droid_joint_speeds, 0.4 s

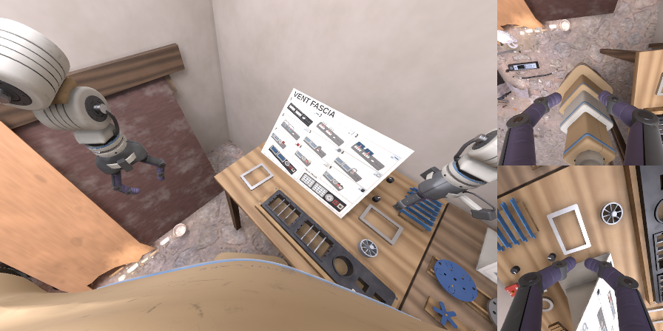R joints 115 68 -121 118 -79 4 25, 306 -418 159, 0 1 -100, -39 92 1, 11, tips 0 -14 146, 0 14 146. L joints 112 50 -102 134 -84 12 -55, 293 297 210, 0 0 -100, 67 -74 0, 50, tips 0 34 146, 0 -33 147. Torso joints 567. Base. Camera 90 6 607, 58 5 -81, 8 -100 0

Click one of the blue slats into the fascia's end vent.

[-0.26, 0.22, -0.15, -0.93, 0.26, -0.02, -1.72, 0.91, 0.000, 0.000, 0.000, 0.000, 0.000, 0.000, 0.00, 0.00, 0.00, 0.00, 0.00, 0.00, 0.00, 0.60, 0.000, 0.000, 0.000, 0.000, 0.000, 0.000, 0.000, 0.000, 0.000, 0.000]
